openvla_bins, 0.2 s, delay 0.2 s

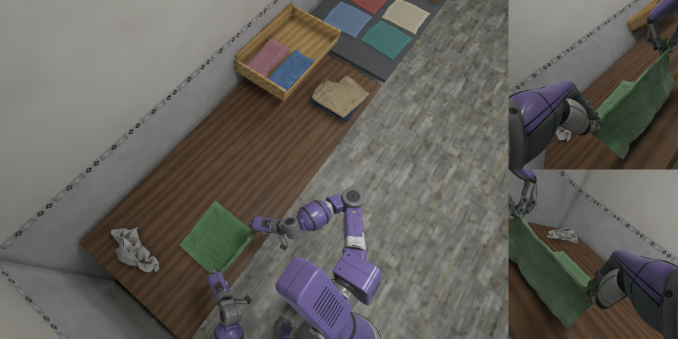R -3 279 1422, -32 31 90, -91 -37 -19, 0, tips 13 38 124, 22 48 125, 3 50 126, -13 47 122. L -157 465 1327, -17 14 98, 47 88 -4, 0, tips 14 -39 125, 22 -49 125, 6 -50 126, -12 -46 122. Base. Camera 1583, 2 -41 -91

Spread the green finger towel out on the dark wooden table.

138 141 136 126 134 124 0 128 128 128 128 128 128 128 128 128 128 128 128 139 141 136 122 132 126 1 128 128 128 128 128 128 128 128 128 128 128 128 128 128 128
